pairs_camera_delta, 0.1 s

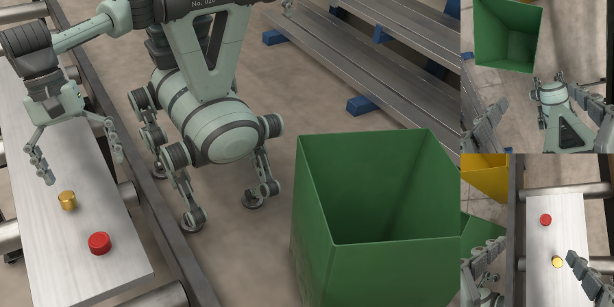R -261 34 792, 26 88 39, -95 31 -5, 116. L 187 -330 1010, 0 75 66, -89 30 -34, 116. Camera 1382, 0 -75 -66

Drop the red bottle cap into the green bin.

R: position x=+8 y=+0 z=-20 rotation rx=-3.0 ry=-2.8 rz=+2.5 | L: position x=+0 y=+0 z=+0
